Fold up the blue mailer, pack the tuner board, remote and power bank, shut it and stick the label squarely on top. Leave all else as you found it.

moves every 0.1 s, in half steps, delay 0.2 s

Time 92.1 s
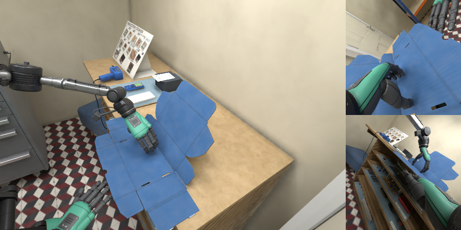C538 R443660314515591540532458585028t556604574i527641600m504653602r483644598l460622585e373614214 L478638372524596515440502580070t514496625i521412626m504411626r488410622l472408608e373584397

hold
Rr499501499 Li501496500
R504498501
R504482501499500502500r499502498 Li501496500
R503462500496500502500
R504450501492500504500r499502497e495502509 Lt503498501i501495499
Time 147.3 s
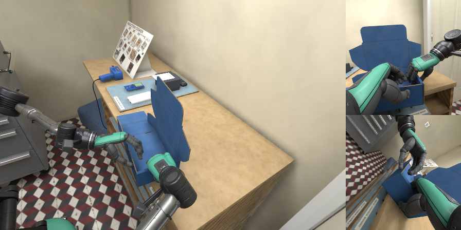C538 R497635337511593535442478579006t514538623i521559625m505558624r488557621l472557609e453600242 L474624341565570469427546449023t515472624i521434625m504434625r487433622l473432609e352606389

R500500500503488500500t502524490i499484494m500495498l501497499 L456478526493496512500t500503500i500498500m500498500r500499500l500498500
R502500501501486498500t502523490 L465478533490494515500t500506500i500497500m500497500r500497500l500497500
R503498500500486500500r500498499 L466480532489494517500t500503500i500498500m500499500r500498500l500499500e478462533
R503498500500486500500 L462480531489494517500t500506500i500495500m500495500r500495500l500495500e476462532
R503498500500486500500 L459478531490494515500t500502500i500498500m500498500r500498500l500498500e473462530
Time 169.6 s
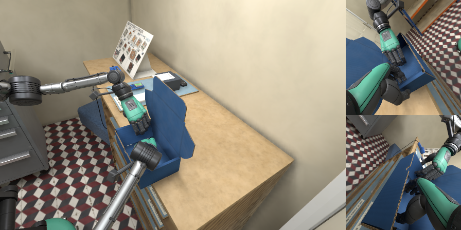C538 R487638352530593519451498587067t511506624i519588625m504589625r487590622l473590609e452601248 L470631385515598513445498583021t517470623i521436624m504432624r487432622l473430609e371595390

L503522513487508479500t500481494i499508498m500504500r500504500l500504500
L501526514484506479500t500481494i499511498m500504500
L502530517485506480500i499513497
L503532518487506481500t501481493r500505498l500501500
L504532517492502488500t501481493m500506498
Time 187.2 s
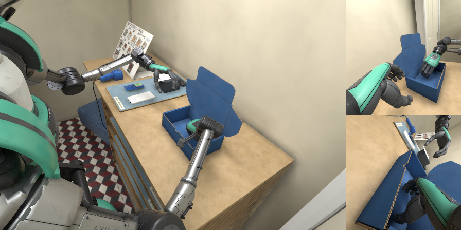C538 R534637383531594518456497590071t514504625i521589626m504589625r487590622l473590609e497600280 L500609436530575440407538502056t515489624i521418625m504418625r487417622l472415609e395600424

L513500513468480510500t500502500i500498500m500498500r500498500
L515500513466480510500t500502500i500498500m500498500r500498500l500498500
Rt509507501 L517502511467480512500t500502500i500498500m500498500r500498500
L522504511468480510500t500502500i500498500m500498500r500498500l500499500
Rt509508500i501499499 L525504510468480510500t500503500i500498500m500498500r500498500l500499500
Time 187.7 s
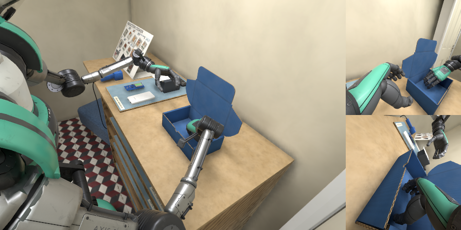C538 R534637383530594518455497589071t514503624i521590626m504589625r487590622l473590609e497600280 L502608438535560428406527477061t515491624i521415625m504415625r487414622l472412609e395602423

Rt509508500 L531502510468478510500i500498500m500498500r500498500l500498500
L536502509468478510500t500503500i500498500m500498500r500498500
L546504507467480509500i500498500m500498500r500498500l500498499
Rt509509501i501499501 L549506504468482510500l500498499
L538504492479488506500
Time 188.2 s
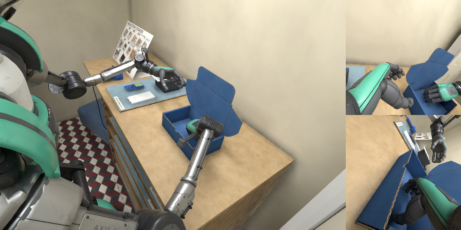C538 R534637383531594517455498590071t515503624i521590625m504589625r487590622l473590609e497600280 L511607439545540420412507453068t515495625i521412625m504412625r487411622l473411609e399603420

L521502478
Ri501498501 L512504473
L507504472
L489502473
L469502472e450514498
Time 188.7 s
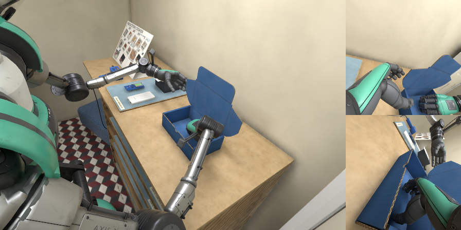C538 R534637383531594518455498589071t515504624i521590626m504589625r487590622l473590609e497600280 L516607434549534419414501449069t515495625i521411625m504411625r487410622l473412610e401605418

Rt509510500 L459504471
L461506465
L471504460
L481502454
Rt510510501i500498500 L493500448m500502500
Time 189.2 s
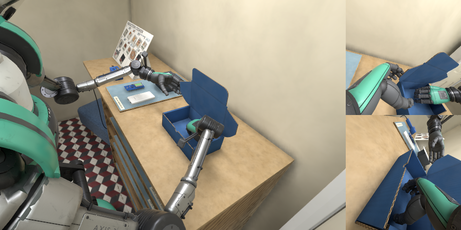C538 R534637383530594518455497589071t515503624i521590626m504589625r487590622l473590609e497600280 L507608426549534420415501448071t515495625i521409625m504409625r487410622l473412610e388609416

L506500445i500503501m500502500
Rt510511501 L522498451i500504501m500501500
L533498457
L543498463i501504500m500499500
L547498471
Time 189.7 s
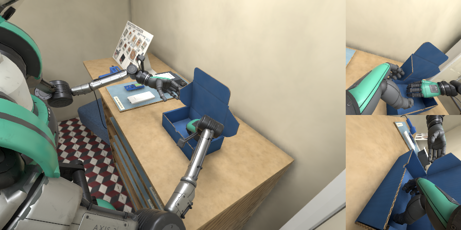C538 R534637383531594518455498589071t515503624i521590625m504589625r487590622l473590609e497600280 L508607413549534420415501448070t515496625i520410626m504411625r487410622l473412610e386611414

L534500484
Rt510511500 L513502497500500503500
Ri501497500 L484506510
Rt510511500 L465510520i501499500
L462508536i500498500
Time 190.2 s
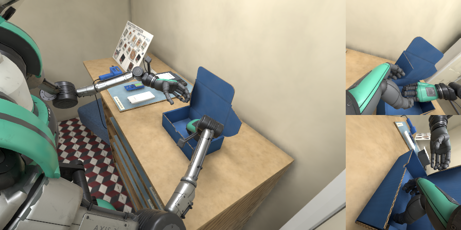C538 R534637383531594518455498589071t515504624i521590625m504589625r487590622l473590609e497600280 L513606409549534420414500448069t515496625i521414626m504410625r487410622l473412610e390611413

L472504550i500498500
L487502557i500498500
Ri500496501 L497504557i500498500
Rt511512500 L504502539i500499500
hold
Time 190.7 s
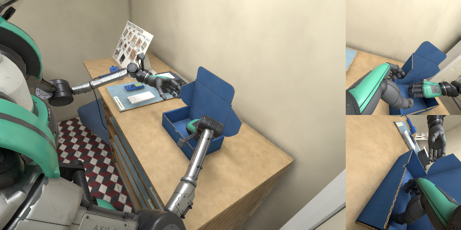C538 R534637383531594517455498589071t515504624i521590625m504589625r487590622l473590609e497600280 L506607421549534420414500448070t515496625i521411626m504410625r487410622l473412610e386609415

L505504504500500500500
Ri501495501
hold
hold
hold
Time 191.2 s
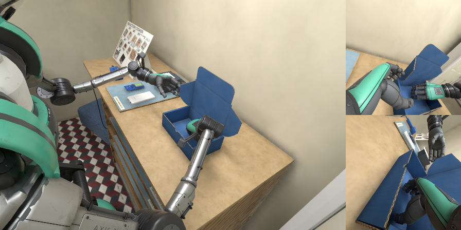C538 R534637383531594518455498589070t515505624i521590626m504589625r487590622l473590609e497600280 L506607423549534420414500448070t515496625i521411626m504410625r487410622l473412610e387609416

hold
hold
Rt509510500i500496500 L503504503
Rt509509501
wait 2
R503516497t509509500 L478498505514508499500
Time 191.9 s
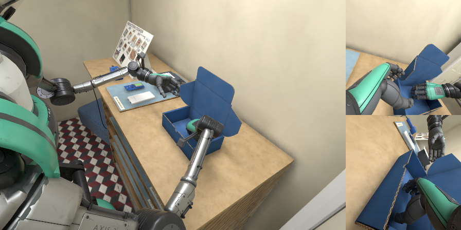C538 R534637383531594517455498589069t516505625i521589626m504589625r487590622l473590609e497600280 L506607423549534420414500448070t515496625i521411626m504410625r487410622l473412610e386609416

R500500497501502506500t509508500 L450492508525516498500
R493472499504510514500t508507500i501496500 L441490506534518497500
R483444502508518522500i501500500 L449488497534520497500
R484430494510522529500t497497500i500503500 L459486490534520494500
R487434487509522530500t493493500 L469488485532520495500
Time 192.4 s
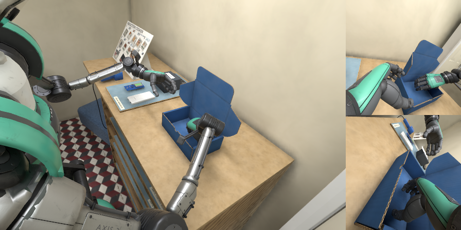C538 R533632383524596517461493592060t524513625i522586626m504589625r487590622l473590609e498600279 L496606424541550423409512460070t515496625i521411626m504410625r487410622l473412610e379607419

R495444481509522530500t493493499 L480492481532520495500
R499450476509524530500t495495499 L488492477534520494500
R503456471509524530500i500501500 L495494475534522494500
R504460467509522530500t499499500 L500494472532522493500
R509466461507522529500 L505496468531520494500
